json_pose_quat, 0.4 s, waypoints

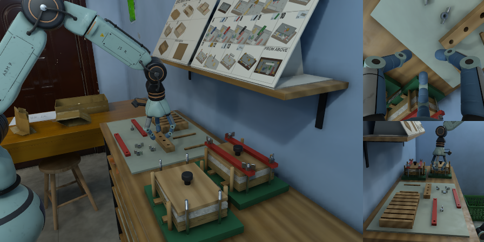R 486 -134 130, 11 13 -98, 99 -2 11, 46, tips 0 -31 147, 27 15 146, -27 15 147. Base. Camera -61 -865 513, 63 69 -35, 73 -68 -4
{"arm": {"position": [0.486, -0.134, 0.130], "rotation": [0.010, -0.708, -0.701, -0.086], "gripper": 0.046, "thumb": [0.000, -0.031, 0.147], "index": [0.027, 0.015, 0.146], "middle": [-0.027, 0.015, 0.147]}, "base": [0.000, 0.000, 0.000]}

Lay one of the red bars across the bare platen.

{"arm": {"position": [0.513, -0.069, 0.118], "rotation": [0.008, -0.478, -0.875, -0.070], "thumb": [0.000, -0.030, 0.147], "middle": [-0.027, 0.016, 0.147]}}
